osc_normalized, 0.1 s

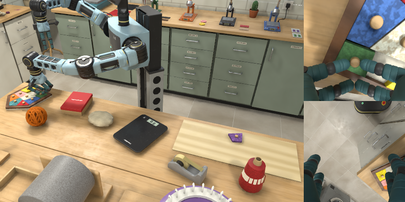R 470 -221 216, 0 0 -100, 0 100 0, 112, tips 19 -66 131, 19 66 131, -19 66 131, -19 -66 131. L 571 0 15, -3 -4 -100, 84 -53 0, 13, tips 19 15 109, 19 -14 109, -19 -8 108, -19 8 108. Base. Camera 570 1390 851, -36 -73 -58, -89 45 0

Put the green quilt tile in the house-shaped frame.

[0.000, 0.000, 0.000, 0.000, 0.000, 0.000, -1.00, 0.000, 0.000, 0.000, 0.000, 0.000, 0.000, 0.000, 0.000, 0.000, 0.000, 0.000, 0.000, -0.021, 0.030, 0.065, 0.001, 0.001, 0.021, 0.53, 0.000, 0.000, 0.000, 0.000, -0.007, 0.000, 0.000, -0.022, 0.000, 0.000, 0.021, 0.000, 0.000, 0.000, 0.000]
